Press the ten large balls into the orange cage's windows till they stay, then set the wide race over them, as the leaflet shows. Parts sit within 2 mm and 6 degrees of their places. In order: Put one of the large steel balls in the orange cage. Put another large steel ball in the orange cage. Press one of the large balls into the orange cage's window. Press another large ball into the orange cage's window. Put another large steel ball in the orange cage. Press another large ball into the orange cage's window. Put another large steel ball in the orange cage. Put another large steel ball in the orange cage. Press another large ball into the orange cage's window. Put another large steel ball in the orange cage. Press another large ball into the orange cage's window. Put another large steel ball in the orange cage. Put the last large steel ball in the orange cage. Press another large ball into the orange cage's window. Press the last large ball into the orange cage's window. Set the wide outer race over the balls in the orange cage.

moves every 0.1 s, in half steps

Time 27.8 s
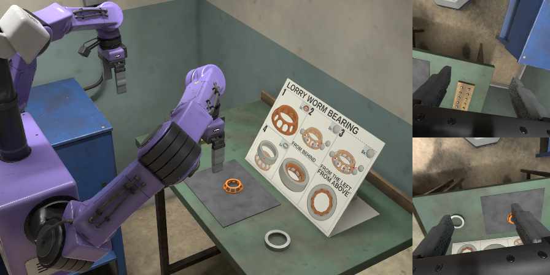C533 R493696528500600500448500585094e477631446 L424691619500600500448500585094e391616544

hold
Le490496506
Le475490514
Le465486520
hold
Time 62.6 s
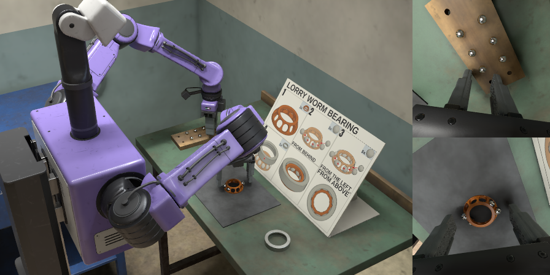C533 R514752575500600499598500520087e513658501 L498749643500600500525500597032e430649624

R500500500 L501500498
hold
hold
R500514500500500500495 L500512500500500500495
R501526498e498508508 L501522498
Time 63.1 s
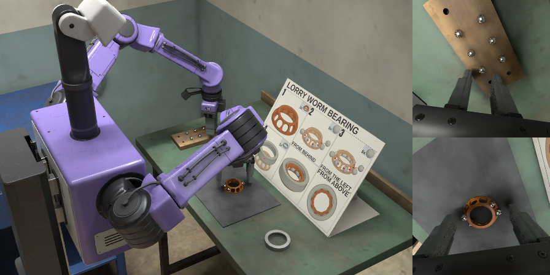C533 R514752575500600500598500520081e513658501 L499750643500600500525500597032e431649624

R501526498500500500495 L499522497
L501510498500500500495
R500504500500500500495
L498498499500500500495
R500502500500500500495
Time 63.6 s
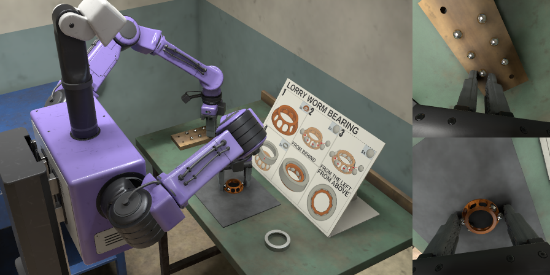C533 R514756575500600500598500520071e513659502 L498753643500600500525500597017e432650624

R500502500 L500500500500500500495
R500502500500500500495
R500502500 L500500500500500500496
R500502500500500500495 L500500500
hold
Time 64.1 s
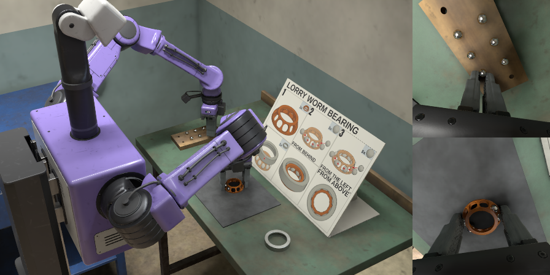C533 R514756575500600500598500520061e513659502 L498753643500600500525500597011e432650624

R500500500500500500495
L500500500500500500497
R500498500500500500495
hold
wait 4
R500498500500500500527 L501494498
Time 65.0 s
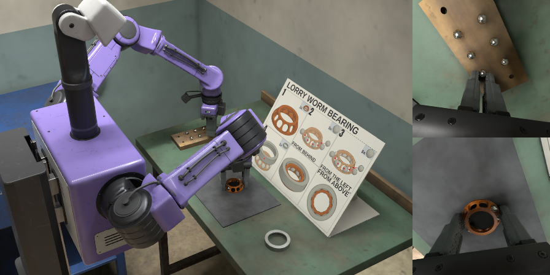C533 R514756575500600500598500520060e513659502 L498753643500600500525500597011e432650624

L501486498
L505476491
R499496497 L509470478e494488495
R499482497 L519468449500504500500e504480484
R503464490 L529470421499506502500e515476474
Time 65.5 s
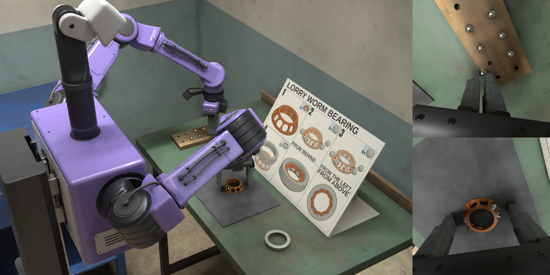C533 R514754575500600500598500520087e513659502 L500747638500600500526500597011e431648623

R516448463500506500500 L537476400499508502500
R532442427500514500500 L541482388500508500500
R546446396500524500500 L541488384500508500500
R551456380500532500500 L542492382500508500500
R553466372500536500500e517452387 L541496384500510500500
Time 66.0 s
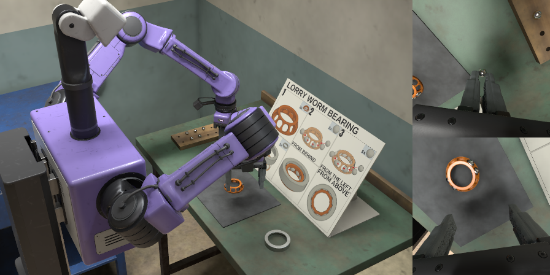C533 R522743557500600501600500505087e517648486 L509744614499600501532500595011e439642613

R555472373500538500500e508458386 L542500385498510499500
R556474371499538502500 L542502385498508499500
R554476371497540501500 L542504385498508499500
R555478369497540501500 L542508385500508500500e548512446
R555480369497538501500 L542512385500508500500
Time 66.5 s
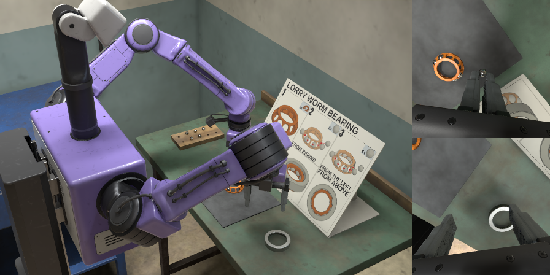C533 R534737529500600501597500476087e517641460 L519745588499600500538500592011e449643601

R555482373497536501500 L540516390500508500500
R551486380497532501500 L536520397498508499500
R541490402497524501500e479498427 L528524422
R529492429 L518524446
R514496462498506499500 L510518476
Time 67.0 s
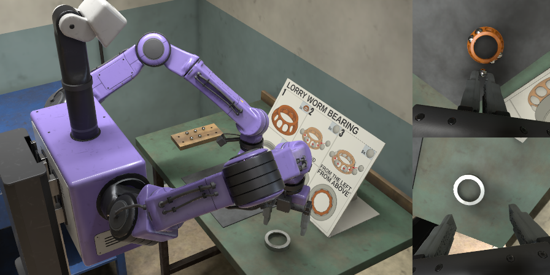C533 R544735507500600501591501459087e513640440 L526750570499600500542500591011e458648590

R507498486498502499500
hold
hold
hold
L498500499
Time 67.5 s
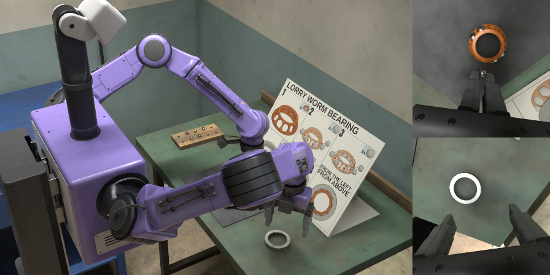C533 R544735506500600500591500458087e513640439 L526750569500600500542500591011e459649589

hold
L496506503
L496514504
L493520505
L490520506
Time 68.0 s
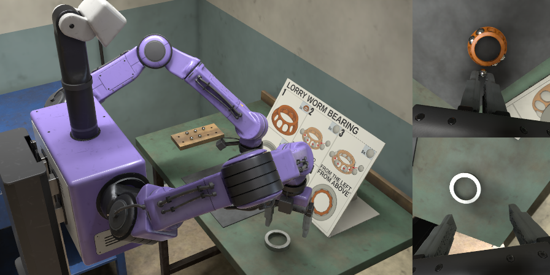C533 R544735506500600500591500458087e513640439 L525753570500600500542500591011e459649590

L490514506
L491510504501500498500
L492504503
L495502502
hold
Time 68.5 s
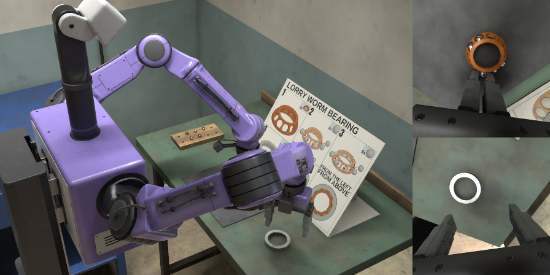C533 R544735506500600500591500458087e513640439 L523754571500600500542500591011e459649590

hold
L499502502500500500521
hold
hold
hold
L500496500
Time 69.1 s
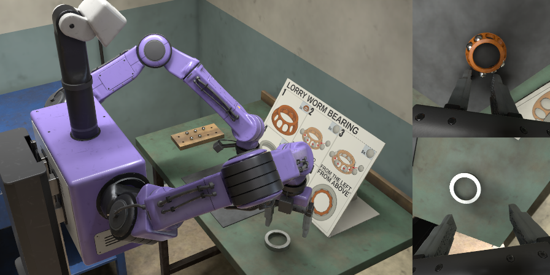C533 R544735506500600500591500458087e513640439 L523755571500600500542500591032e459649590

L500482500
L496466504
L480456530
L460458562e454462546
L442466589e443464563
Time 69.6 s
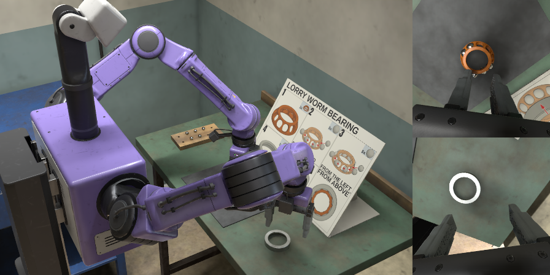C533 R545735506500600500591500458087e513640439 L519747577501600500542499591032e455644593

L433476601e436468569
L431486606e435474566
L431490606501500503500e434480563
L431494606
L431496606
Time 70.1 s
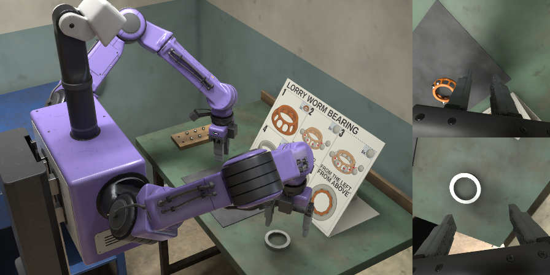C533 R544735506500600500591500458087e513640439 L504744600500600500542500591032e440638608

L430498608
L430500608
L430502608e426506553
L431504606
L431506606
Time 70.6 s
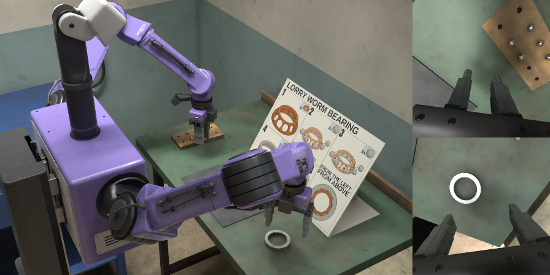C533 R544735506500600500591500458087e513640439 L489744623500600500542500591032e424638620

L431510606
L433514603
L438518596e442528536
L451522576
L465524552
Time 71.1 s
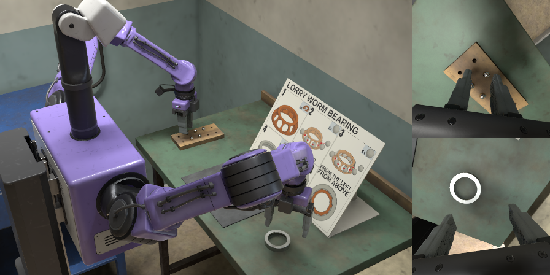C533 R544735506500600500591500458087e513640439 L475748644500600500542500591032e410643628

L484516528
hold
hold
hold
hold
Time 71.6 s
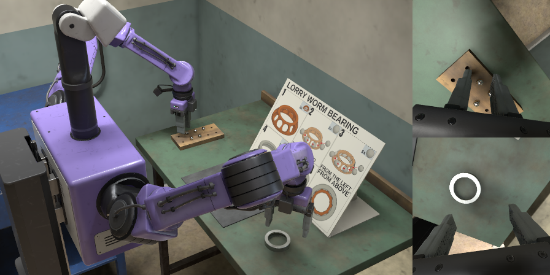C533 R544735506500600500591500458087e513640439 L474750646500600501542500591032e409644629

L500512500500500500495
L500522500
L500522500500500500495
hold
L500502500498500499495
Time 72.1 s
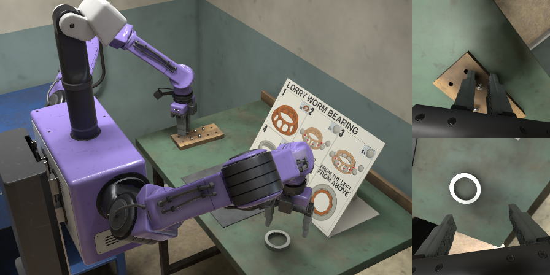C533 R544735506500600500591500458087e513640439 L474753646500600500542500591017e410646630

hold
L498500499500500500495
hold
L500500500500500500496
hold
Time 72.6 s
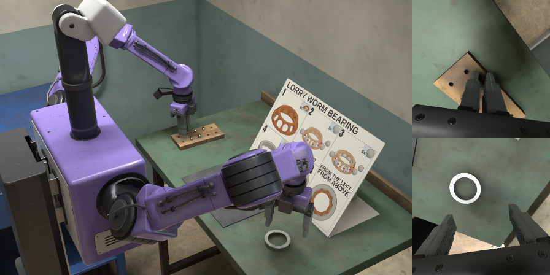C533 R544735506500600500591500458087e513640439 L474753646500600500542500591011e410646630

hold
L502484496
L506468488500500500497
L520456456
L532460422
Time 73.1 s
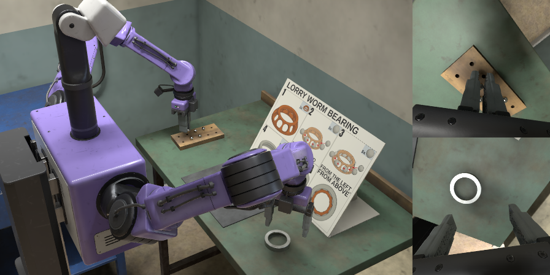C533 R544735506500600500591500458087e513640439 L476748642500600500542500591011e410643628

L542470394e539464463
L550480384e548468462
L552490379e558474460
L552494379e565476455
L551500378e567482451
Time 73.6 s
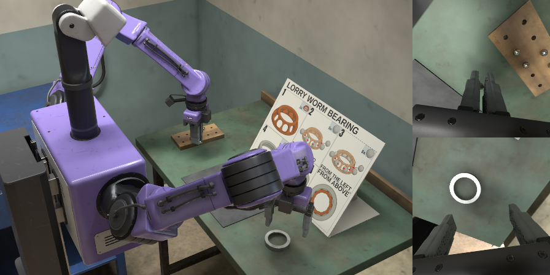C533 R544735506500600500591500458087e513640439 L487744617500600500542500591011e421636619

L551502378e569486447
L551508378e570494446
L551510380e572498442
L550518384e572506442
L548522392e569510443
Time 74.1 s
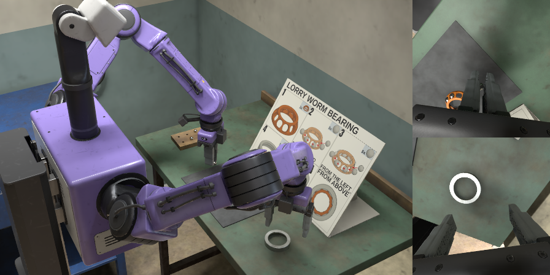C533 R544735506500600500591500458087e513640439 L498746590499600500542500591011e437634607

L537526413e557516453
L525526441e543516468
L513518471e523512485
hold
hold
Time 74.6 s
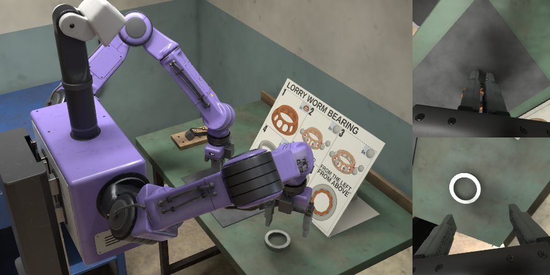C533 R544735506500600500591500458087e513640439 L502751580500600500542500591011e446637600

L500500500
hold
L502502501
L504510500
L507518499
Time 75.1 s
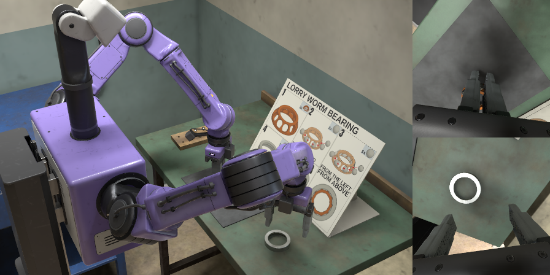C533 R544735506500600500591500458087e513640439 L503751580500600500542500591011e446637600

L509520496
L512516495
L511510496
L509508496
hold
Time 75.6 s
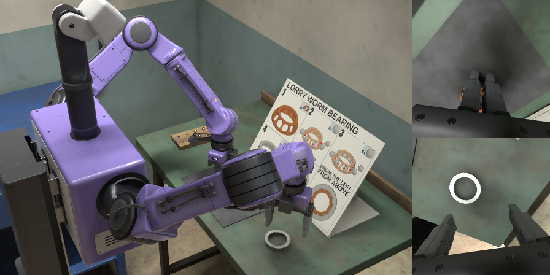C533 R544735506500600500591500458087e513640439 L505754579500600500542500591011e449640599

hold
hold
hold
L500500500
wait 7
L500500500500500500521
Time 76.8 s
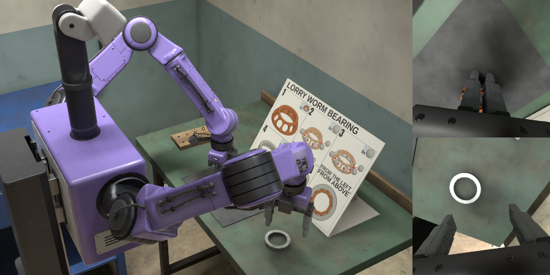C533 R544735506500600500591500458087e513640439 L505754579500600500542500591011e449640599

hold
hold
hold
R498500504 L500496500
R492502516 L500480500
R484504537 L499464511500502500500
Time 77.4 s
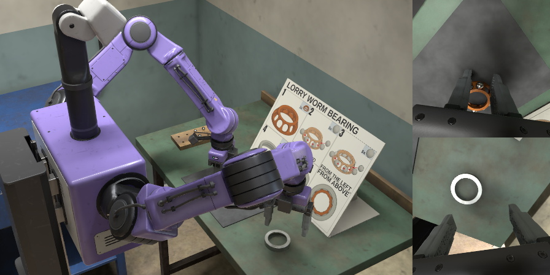C533 R544735507500600500591500458087e513640439 L505753579500600500542500591032e449639599

R470506568 L491454545500506500500
R459510596 L481456582500512500500
R450514616 L472466613500516500500
R447516623 L467478627500518500500
R446518625e509508612 L467488631500518500500e436516573
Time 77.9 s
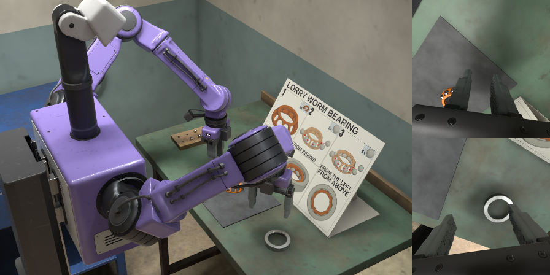C533 R534737529500600499591500458087e517640456 L500745599500600500551500586032e437636609

R447518623e503512614 L467494631502518501500e437524571
R446520625e496518614 L467500631502518501500
R446522625e492526613 L468506630502518501500
R446526625 L468514630502518501500
R448530621 L472520618502516501500
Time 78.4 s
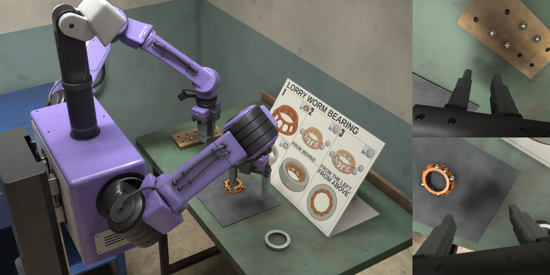C533 R523742556500600499591500458087e516645482 L493746628500600500563500578032e424643623

R450536616 L476526591
R456540605 L485526560500506500500
R468540578 L493518528
R480536548
R492522521
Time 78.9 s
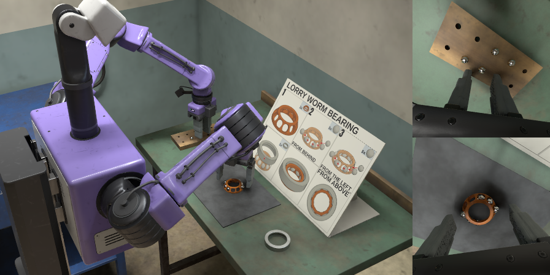C533 R514751575500600499591500458087e512655501 L491750639500600500566500576032e421648628

hold
hold
R500500500
hold
hold
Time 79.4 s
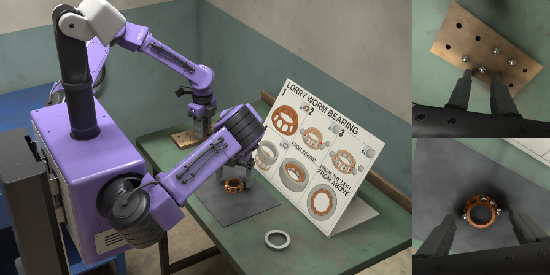C533 R514751575500600500591500458087e512656501 L491750638500600500565500576032e421648628

L500500500
hold
R500502500
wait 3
R501502498500500500495 L500502500500500500495
R501512498 L500512500
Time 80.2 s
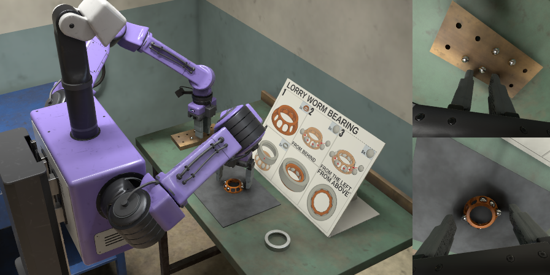C533 R514752575500600500591500458087e512656502 L491750638500600500565500576027e421648628

R501524498 L499522497500500500495
R500524500 L499520497
R500514500 L500510500500500500495
R500504500500500500495
R498502499 L500500500500500500495
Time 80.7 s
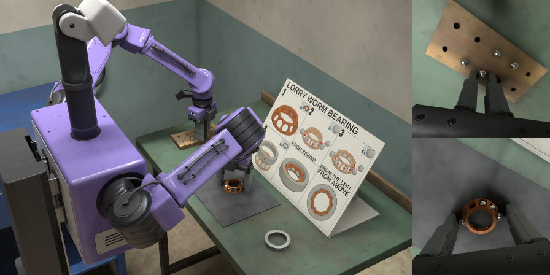C533 R515755575500600500591500458078e512658502 L491753638500600500565500576012e423650628

R498502499500500500495
L501500498502500501496
R501502498500500500495
hold
R501502498500500500495
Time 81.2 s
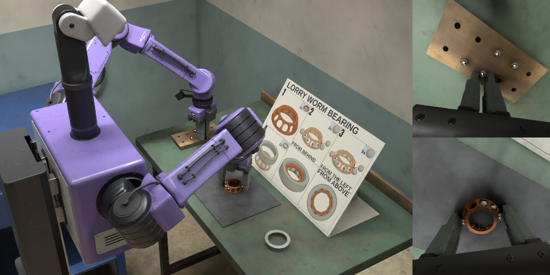C533 R514756575500600500591500458066e512658502 L491753638499600501565500576011e423649628

R500500500
R500500500500500500495 L500500500
hold
R500500500500500500495
hold
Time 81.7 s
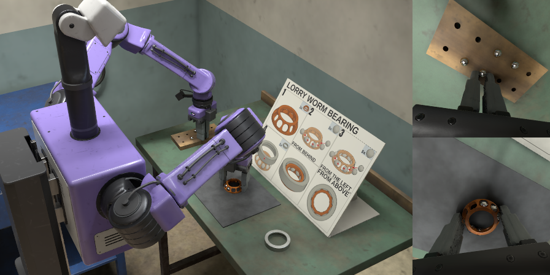C533 R514756575500600500591500458060e512659502 L491753638500600501565500576011e423649628

R500498500500500500527 L500498500
L502484496
L505468487
L517460457500504500500
R500498500 L529460425500510500500e515476479
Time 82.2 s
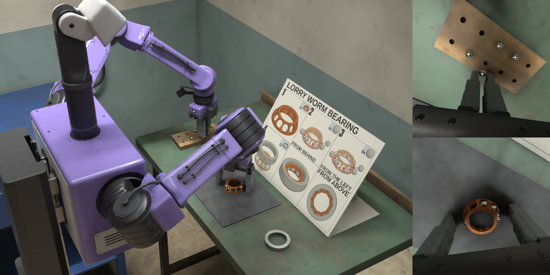C533 R514756575500600500591500458087e512659502 L492748634500600501566500575011e423647627

R501482498 L541470397500514500500
R505464491e496470487 L546478387500516500500
R516446463500506500500 L546488382498516499500
R532442429500512500500 L546494382498518499500
R543448396500524500500 L545496379498518499500
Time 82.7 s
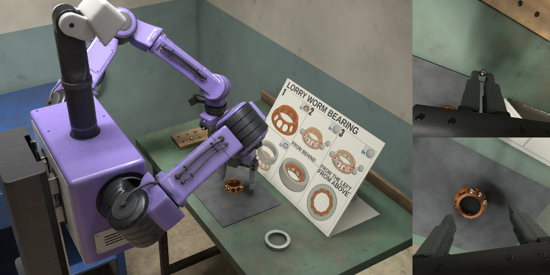C533 R518747568500600500589500454087e513652497 L502744610500600500575500566011e432642619

R552456379500530500500 L548498379500518500500
R554466371500536500500 L548502379500516500500e561504450
R554470371499538502500 L549506381500516500500
R554474371499540502500e502464389 L546508382498516499500
R556476371497540501500 L545512384498518499500
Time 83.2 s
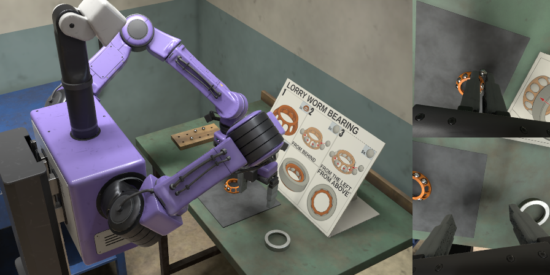C533 R530740540500600501573501432087e517641471 L513745583500600501583500556011e446643607

R555478369497538501500 L543516387498516499500
R555480369498538499500 L542520394500514500500
R554482371498536499500 L533524416500510500500
R551486380497534501500 L522526444
R540490404497524501500e480496429 L512518472499502497500
